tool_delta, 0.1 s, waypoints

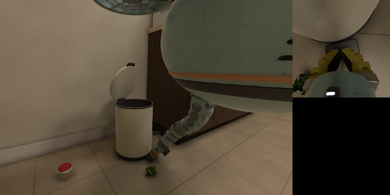R 64 522 785, -47 83 30, 62 7 78, 0. Camera 557, 1 20 98, 100 -3 0

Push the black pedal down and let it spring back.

R523497460500500499501
